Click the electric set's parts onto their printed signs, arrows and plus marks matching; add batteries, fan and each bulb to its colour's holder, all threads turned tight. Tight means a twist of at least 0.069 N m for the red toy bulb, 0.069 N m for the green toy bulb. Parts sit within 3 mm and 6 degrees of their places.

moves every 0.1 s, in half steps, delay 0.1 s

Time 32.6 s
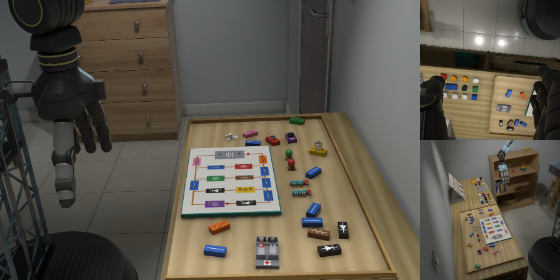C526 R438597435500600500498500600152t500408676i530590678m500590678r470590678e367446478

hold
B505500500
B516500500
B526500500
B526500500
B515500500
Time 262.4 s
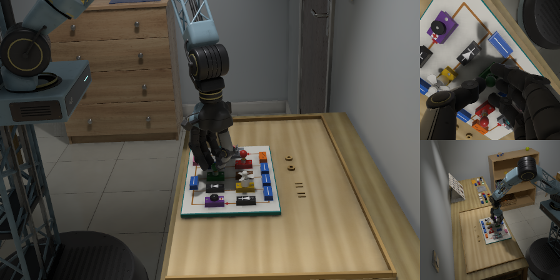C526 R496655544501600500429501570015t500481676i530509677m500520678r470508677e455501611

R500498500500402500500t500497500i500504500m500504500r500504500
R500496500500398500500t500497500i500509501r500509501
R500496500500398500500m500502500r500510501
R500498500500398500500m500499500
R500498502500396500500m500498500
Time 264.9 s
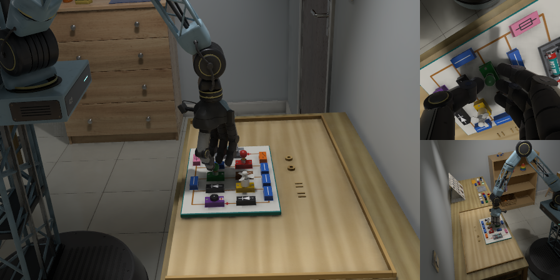C526 R495655544501600499545500589019t500478676i530520678m500520678r470520678e430490545

R500500500500396502500
R500500500500396502500
R500500500502408500500
R500502500502428500500
R500500500500456500500
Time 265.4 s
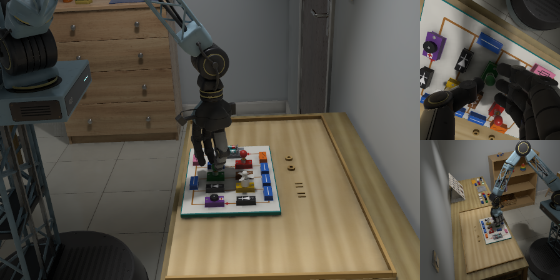C526 R495655544500600500453500588019t500478676i530520678m500520678r470520678e425494531

R500500502500482500500
hold
hold
R500502500t500501500i500499500m500499500r500498500
Rt500505500i500495500m500496500r500495500
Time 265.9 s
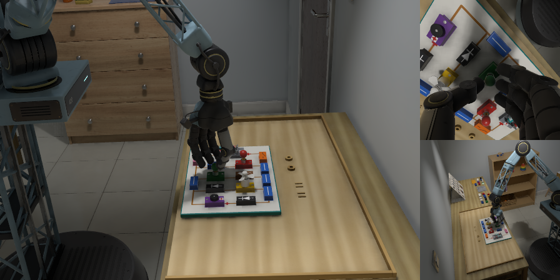C526 R495655544500600500437500577019t500478676i530520678m500520678r470520678e424496529

R498504500m500495500r500494500
Rt500506500i500494500m500495500r500494500
R500504500t500503500i500494500m500499500r500494500
R500504500500504500500t500500499i500494500r500494500
R500504500500526500500i500494500r500494500
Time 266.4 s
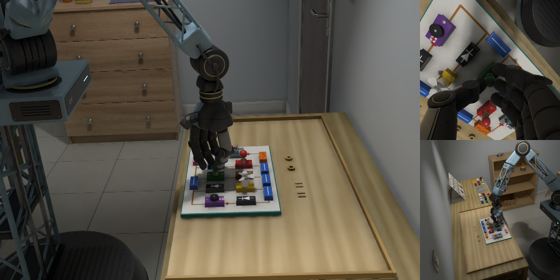C526 R495655544500600500437500578011t500482676i530511678m500517678r470511679e424496529

R500506500500552500500t500505498i500498499m500497499r500498499
R500506500500578500500t500507499m500496499r500499499
R498506500500596500500t500507499i500500499r500500499
R498508500500604500500e522488546
R499508502500606500500e524490546
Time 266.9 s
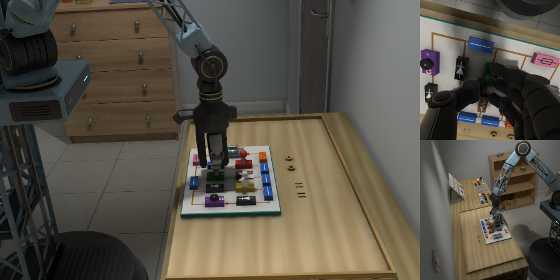C526 R495656544501600500505500600011t500483676i530509677m500518678r470508678e428492538

R499508502500606500500
R500510502500608500500
R500508502500610502500
R500508502500614502500
R500510502500616500500
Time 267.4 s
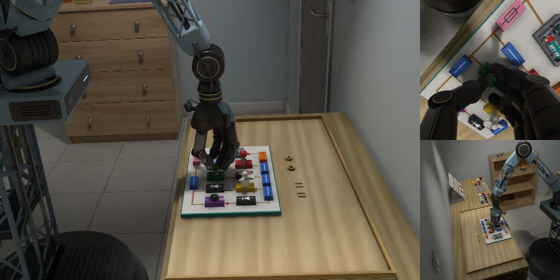C526 R495656544501600500581499558011t500483676i530509677m500518678r470508677e432490549

R500508502500616500500
R500508502500616500500
R500510502500616500500
R500508502500614500500
R502508501500614500500t500504499m500494499
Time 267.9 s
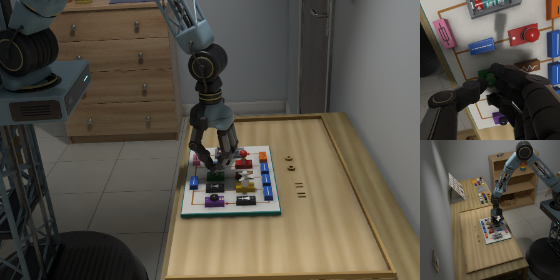C526 R495656544501600500585499448011t500484676i530509677m500518679r470508677e438488566

R502508501500616500500
R502508500500616500500
R500510500500616502500
R500508500500616502500
R500508500500614500500
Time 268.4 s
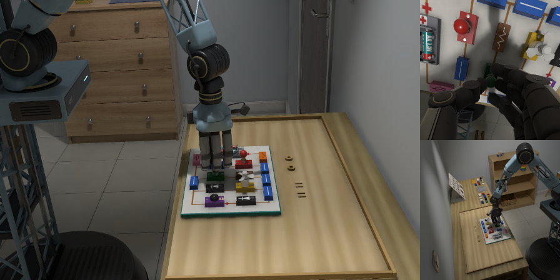C526 R496656545501600500496501400011t500483676i530509677m500518679r470508677e444489580

R500510500498612500500
R500508500500610502500e525518549
R500508500500610502500e522520548
R498508500500610500500e523522550
R498508500500608500500e526524553
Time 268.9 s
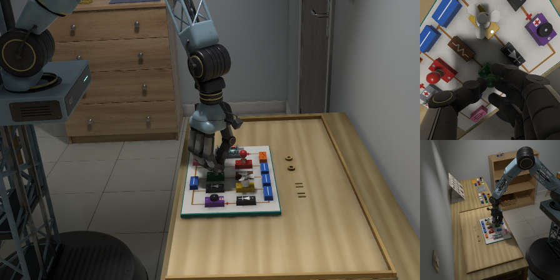C526 R496656544501600500418501443011t500483676i530509677m500518679r470508677e448492591

R500508500500602500500e525524549
R500508498500586502500e521524542
R500508498499566502500e517520533
R500506498498538500500e511512518
R498506499m500492497
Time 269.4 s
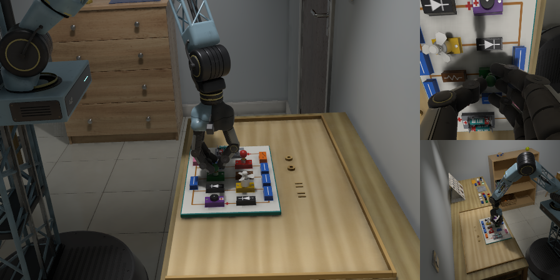C526 R496656545501600500401501515013t500483676i530509677m500519679r470508677e452497603

hold
hold
R498506499500538502500
R497506497500578502500
R498506499500594500500
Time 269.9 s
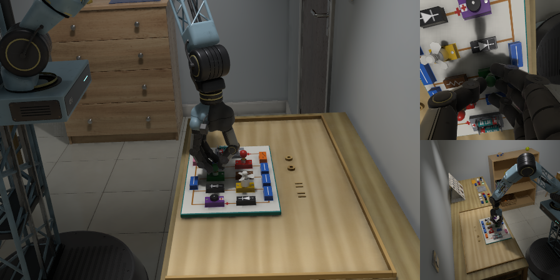C526 R496656545501600500407501536013t500483676i530509677m500519679r470508677e453498605

R498506499500590500500
R496506499500556502500
R496506499500522502500
hold
hold
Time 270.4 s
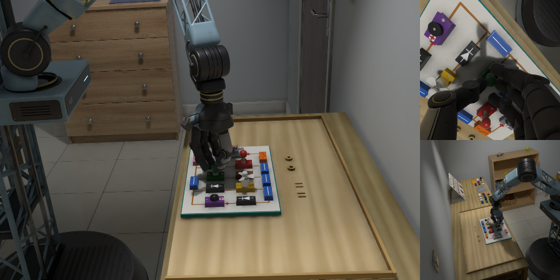C526 R496656544501600500436501577013t500482677i530509677m500518679r470508677e456503614

R496504501t500504499m500495499
R496500501t500501500m500498500
R496496501t500499500m500501500
R498492500i500501500r500501500
R498486500i500502500m500501500r500502500
R500480500500494500500t500499500m500502500
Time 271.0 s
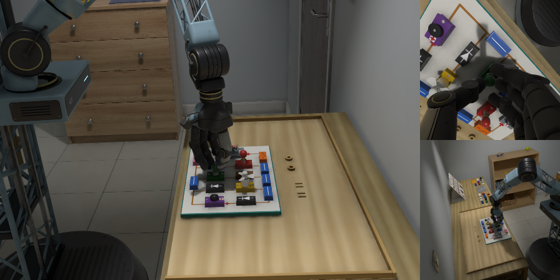C526 R496655545501600500436501577015t500481677i530509677m500519679r470508677e456503614

R500474500500472500500t500497499i500507500m500504499r500507500
R502470500500446500500t500496499i500509500m500505499r500510500
R504474501500420500500i500508501m500503500
R507482504500404500500t500499500i500505501m500500501
R508486508500396500500m500498500
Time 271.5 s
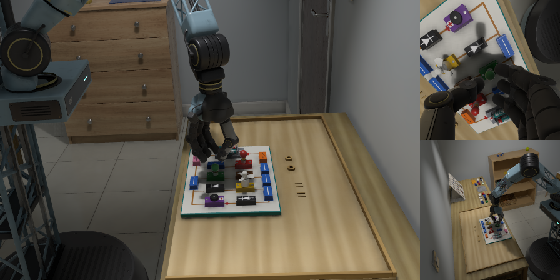C526 R496649545501600500413501549022t500478676i530517677m500523678r470517677e450496610

R510488508500396500500m500497500r500501501
R512490507500396500500i500501500
R512494507500396500500
R513494509500396500500
R511494510500394500500
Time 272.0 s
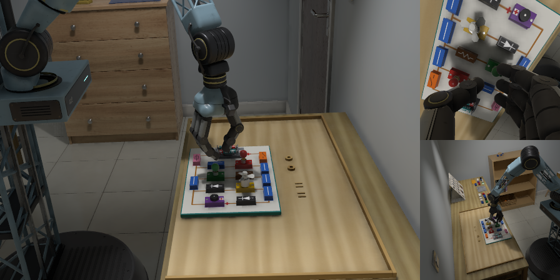C526 R499646547501600500410501456020t500478676i530520678m500521678r470520678e444489599

R510496508502394500500
R510498508502392500500
R510498508500390500500
R510498508500390500500
R510498508500392500500
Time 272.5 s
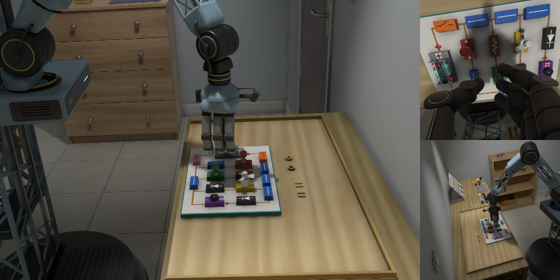C526 R502645549501600500490500401019t500478676i530520678m500521678r470520678e440486588

R512498507500392500500
R513498509502390500500
R510498508502390500500
R510500506500390500500
R510500508500390500500
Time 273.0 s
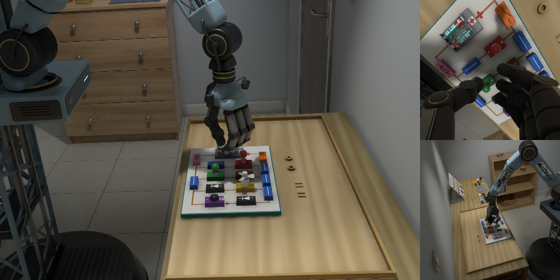C526 R505645551501600500579499439019t500478676i530520678m500521678r470520678e437485576

R511500510500390500500
R510500508500390500500
R510500508500392500500
R512500507502394500500
R510500506502396500500
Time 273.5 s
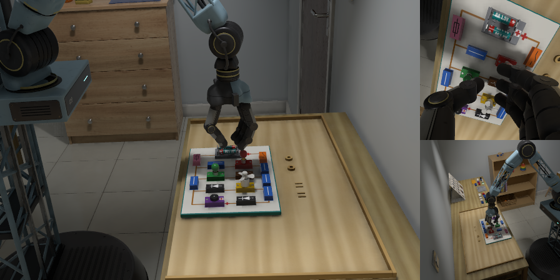C526 R507644553501600499593499537019t500478676i530520678m500521678r470520678e435485565

R510502506500396500500
R511502510500396500500
R511502510500396500500
R510502508500396500500
R510502508500396500500
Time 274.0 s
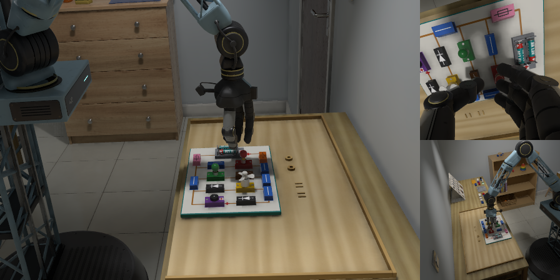C526 R510645556501600500512500599019t500478676i530520678m500521678r470520678e433490551

R512502507500396500500
R512504507500396500500
R513506509500396500500
R511508510500398500500
R511508510500400500500
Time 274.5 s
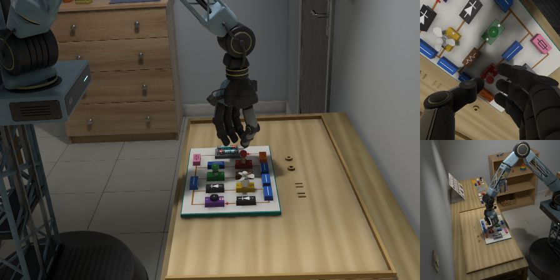C526 R513646558501600500431501573019t500478676i530520678m500521678r470520678e433495540

R510512508500400500500
R510516506500400500500
R505522505502418500500
R503526503502442500500
R500522502500468500500
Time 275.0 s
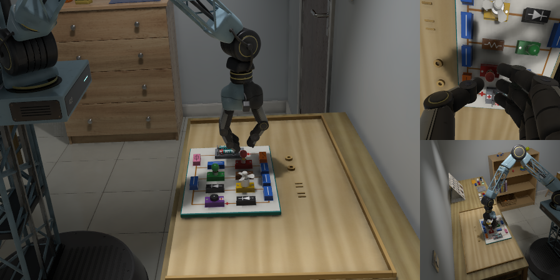C526 R516649559500600500400500492019t500478676i530520678m500521678r470520678e434504528

hold
hold
hold
R500504500t500501500i500499500m500499500r500499500
R500510500t500505500i500496500m500495500r500495500
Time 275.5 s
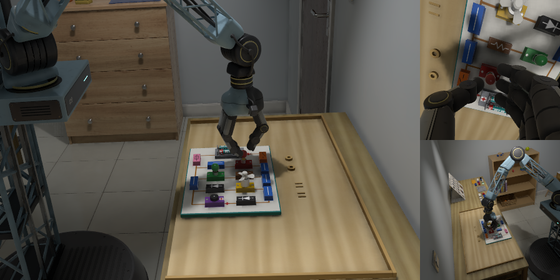C526 R516652560500600500402500478019t500478676i530520678m500521678r470520678e435507526

R500510500t500506500i500495500m500494500r500494500
R500506498t500506500i500495500m500494500r500494500e500508494
R500504500t500506500i500495500m500499500r500494500
R500506500500504500500t500501499i500495500r500494499
R500506500500526500500t500500499i500495500r500494499
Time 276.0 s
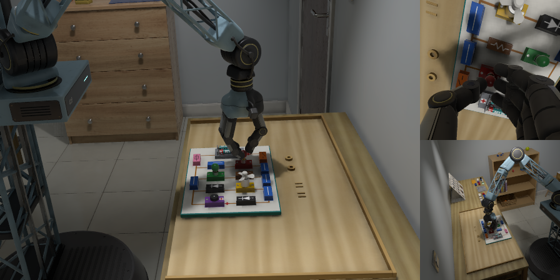C526 R516654560500600500402500479010t500483677i530514678m500516679r470513679e436508525

R500506498500552500500i500495500
R500506500500574500500t500504499i500499500m500497499r500499500
R500506500500590500500t500507498i500499499m500496499
R500506500500598500500
R498508500500600500500r500500499
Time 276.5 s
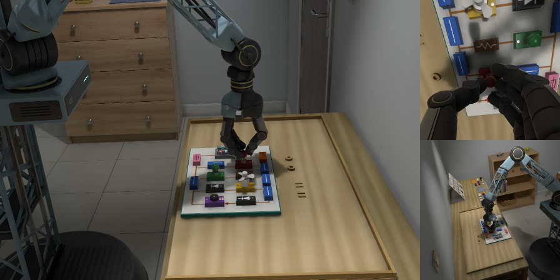C526 R516655559501600500404501529011t500483676i530509678m500518679r470508678e438504533

R498508500500600500500t500505498
R499508502500602500500
R499508502500602500500
R499508502500604500500
R500508502500604500500
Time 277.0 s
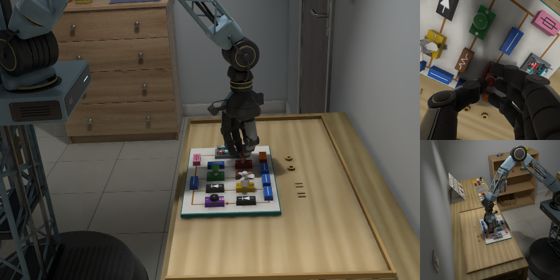C526 R516655559501600500466500594011t500484676i530509677m500518679r470508677e440498546

R500508502500606500500
R500508502500606502500
R500508502500608502500
R500508502500610500500
R500508502500610500500
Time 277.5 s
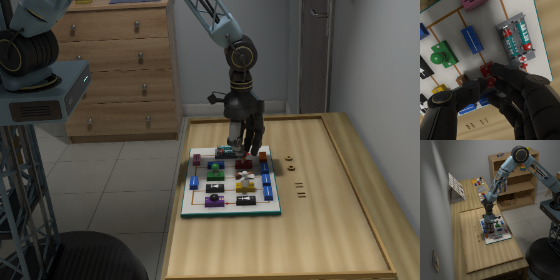C526 R516655559501600500558499581011t500484675i530509677m500518678r470508677e444495560

R500508502500610500500
R500508502500612500500
R500508502500612500500
R502508501500610500500
R502508501500610500500
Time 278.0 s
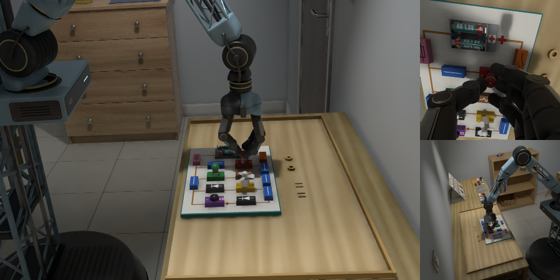C526 R516655560501600500600499493011t500483675i530509677m500518679r470508677e447493574

R502508500500612502500
R502508500500612502500
R502508500498612500500
R500508500498610500500
R500508500500610500500
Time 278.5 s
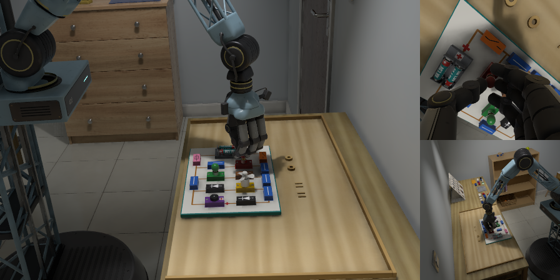C526 R516655560501600500537500407011t500483675i530509677m500518678r470508677e451495592

R502508500500610500500
R500508500500608500500
R500508500500606500500
R500508498500606500500
R500508498500604502500
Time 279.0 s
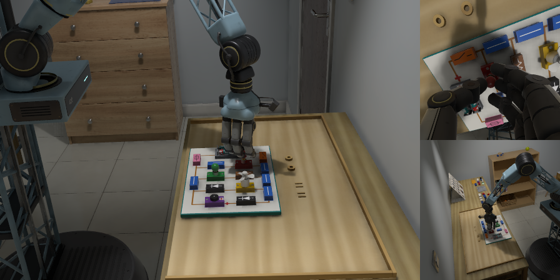C526 R516655560502600500442501418011t500483675i530509677m500518679r470508677e454499606

R500508500500602502500
R500508500500602500500t500505499m500494498
R498508500500600500500
R498508500500598500500
R498508500500598502500
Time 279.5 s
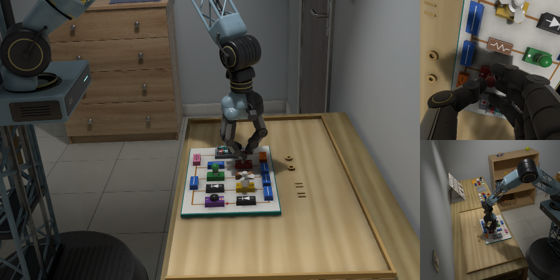C526 R516655560501600501401502489011t500484676i530509677m500518678r470508677e457504616

R498508500500598502500
R498508500500590502500
R498508500500576500500
R499508502500554500500
R499508502
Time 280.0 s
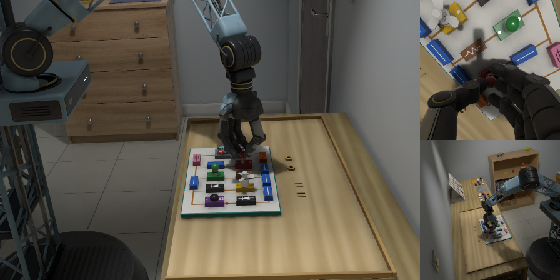C526 R516655560501600500424501565011t500484676i530509677m500518678r470508677e459512627

R499508502500506502500
hold
hold
R499504502500500500500t500502499m500497499
R499502502500496500500t500501500m500499500
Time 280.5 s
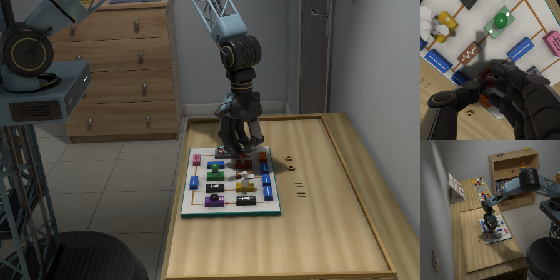C526 R516655560501600500432500573011t500483676i530509677m500518678r470508677e459513629

R500500500500474500500t500499500i500501500m500501500r500501500
R500496500500448500500
R500496500500426500500t500499500i500502500m500502500r500502500
R500498500500412500500t500499500i500502500r500502500
R500498500500406500500t500495500i500506500m500505500r500506500
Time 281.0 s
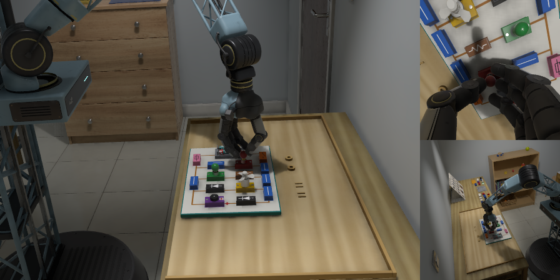C526 R516655560501600500408501538015t500482676i530510677m500520678r470509677e458509625

R500498500500404500500i500509501m500503500r500509501
R500498500500404500500r500509501
R500498500500402500500t500499500m500499500
R500498500500400500500i500502500m500498500
R500498500500400500500m500497500
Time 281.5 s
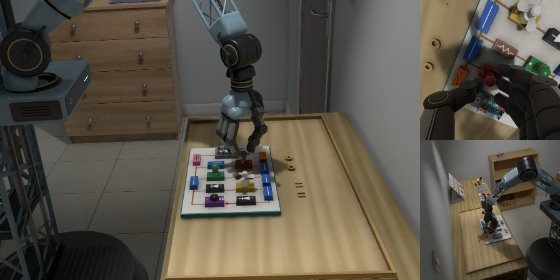C526 R516654560501600500413501451022t500477676i530519678m500522678r470519678e455502612

R500500500500402500500i500501500
R500500500500400500500
R498500500500398500500
R498500500502396500500
R500500498502396500500
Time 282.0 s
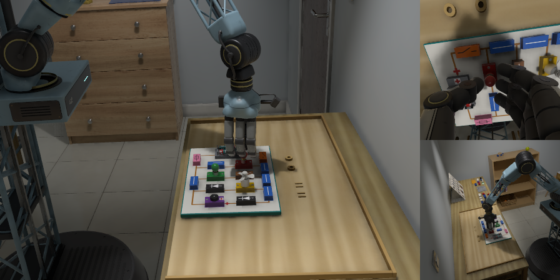C526 R516654560501600500498500400019t500477676i530520678m500520678r470520678e451496596

R500500498500396500500
R500498500500394500500
R498498500500392500500
R498500499500392500500
R500502500500392500500
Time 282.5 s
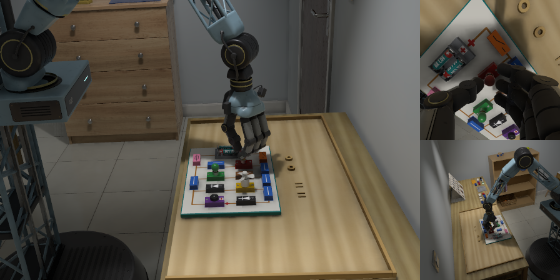C526 R516654560501600500577499436019t500477676i530520678m500520678r470520678e449493585

R500500500500390502500
R500500500500390502500
R500500500502392500500
R500500500502392500500
R500500498500392500500
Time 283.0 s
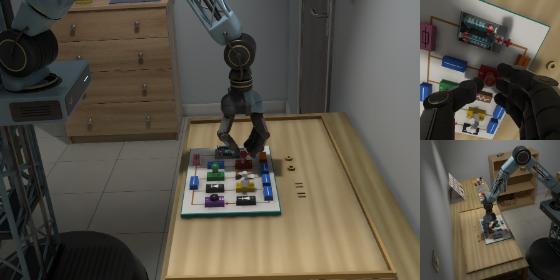C526 R516654560501600500595499532019t500477676i530520678m500520678r470520678e446493570

R500500500500392500500
R500502500500392500500
R500502498500394500500
R500500500500396500500
R500498500500396500500
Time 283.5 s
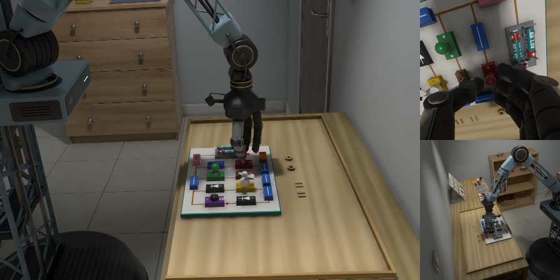C526 R516654559501600500524500597019t500477676i530520678m500520678r470520678e443495556

R500500500500396500500
R500502500500396502500
R500500500500396502500
R500500500500398500500
R500500500502400500500
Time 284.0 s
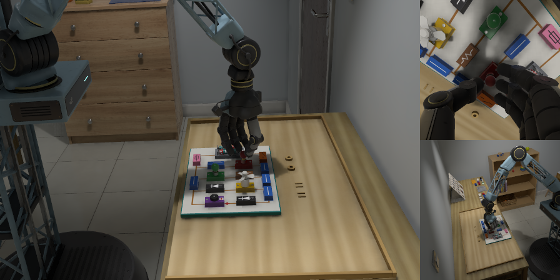C526 R516654559500600500433500574019t500477676i530520678m500520678r470520678e440499542

R500500502502402500500
R500502500500404500500
R500502500500412500500
R500500500500424500500
R500500500500446500500
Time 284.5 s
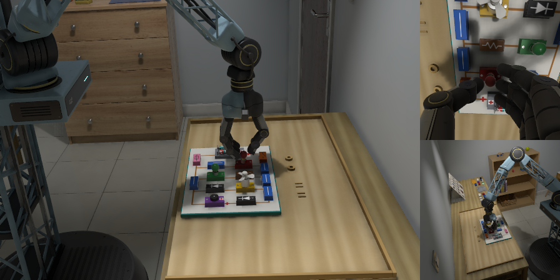C526 R516654559500600500400500496019t500477676i530520678m500520678r470520678e437506529

R499500502500474500500
hold
hold
hold
Rt500504500i500497500m500496500r500498501
R500500500t500506500i500495500m500494500r500496501
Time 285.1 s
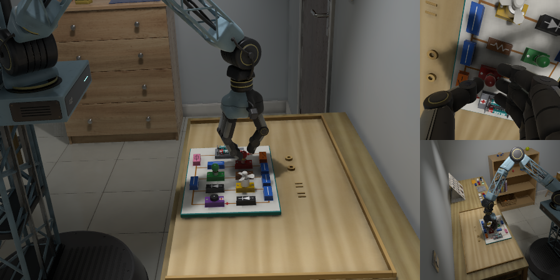C526 R516654560500600500402500479019t500477676i530520678m500520678r470520678e436508526

R500502500t500506500i500495500m500494500r500495500
Rt500506500i500495500m500494500r500494500
R500504500t500501500i500495500m500499500r500494500
R500506500500504500500i500495500m500500499r500494500
R500506500500526500500i500495500r500494499
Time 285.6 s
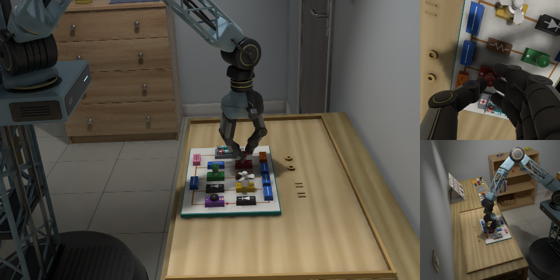C526 R516654559500600500402500479010t500482677i530512678m500516679r470512679e436508526

R500506500500552500500t500503499i500499500m500497499r500499499
R500506500500574500500t500507498i500499499m500495499r500498499
R500506500500590500500
R500508500500598500500
R498510500500600500500m500494499
